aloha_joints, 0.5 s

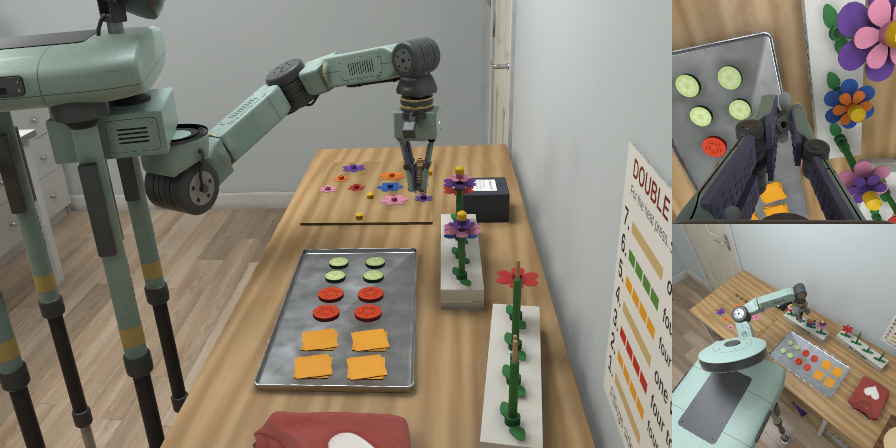R joints -49 109 74 100 68 102 59, 697 -33 1001, 0 0 -100, 91 -41 0, 10. Torso joints 615. Base. Camera 417 -1302 1479, 8 91 -40, 99 -11 -7
[-0.863, 1.905, 1.292, 1.737, 1.187, 1.780, 1.034, 0.09, 0.615, 0.000, 0.000, 0.000]

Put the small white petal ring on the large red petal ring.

[-0.507, 1.957, 1.352, 1.472, 1.198, 1.810, 1.111, 0.08, 0.615, 0.000, 0.000, 0.000]
